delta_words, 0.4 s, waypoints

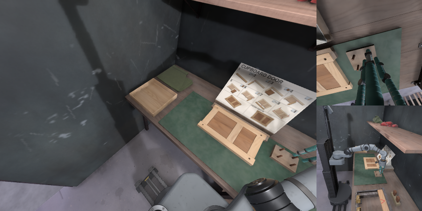R 791 688 170, 0 100 0, 96 0 -28, 32. Base. Camera 1589, 0 80 60, 100 0 0

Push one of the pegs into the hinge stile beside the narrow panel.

R right 1 down 5 tipaway 0 close 1
